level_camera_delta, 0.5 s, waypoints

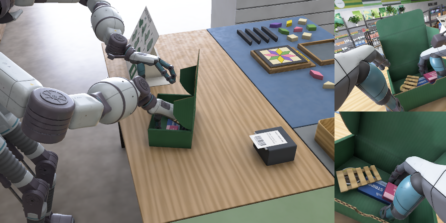R -14 917 1171, 4 99 12, 99 -3 -13, 76, tips 21 10 153, 30 106 155, 6 107 154. L -69 810 1352, 35 85 -39, -90 42 11, 115, tips 21 10 153, 30 -125 155, 6 -125 155. Base. Camera 941, -2 58 82, 100 4 0

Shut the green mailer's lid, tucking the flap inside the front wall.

R497515499502500504501t500500500i500500500m499501503 L500501500500500502497t500499500i500499499m500500500 B500500500
